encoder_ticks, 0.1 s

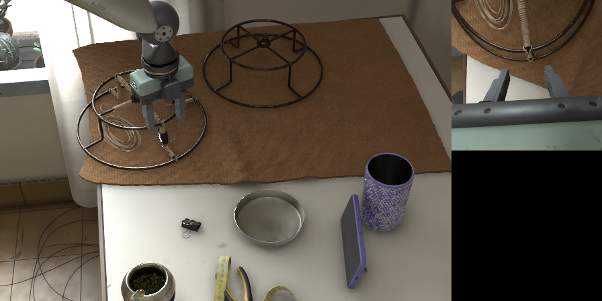R joints -24 33 -7 99 5 49 81, 540 175 115, 0 0 -100, 91 41 0, 54. Torso joints 446. Camera 542 -939 1090, 7 72 -69, 99 -11 -1
1771,2419,1971,3173,2102,2607,2971,54,446

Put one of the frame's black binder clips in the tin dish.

1770,2425,1971,3172,2103,2601,2976,51,446
